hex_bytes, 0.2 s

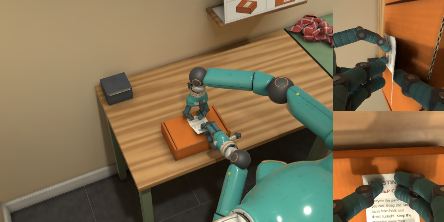R 96 1270 1030, -1 100 1, 93 1 38, 13, tips 0 -15 145, 12 15 146, -12 15 146. L 133 1255 951, -44 34 83, 13 94 -31, 8, tips 0 14 145, 12 -11 146, -12 -11 147. Base. Camera 1364, -2 77 64, 100 2 0

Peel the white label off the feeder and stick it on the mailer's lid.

800800800800800800DF68007F280D8008008008008008007F97F27EB7E18027F5C168008488078007FE80E80080B80D800800800
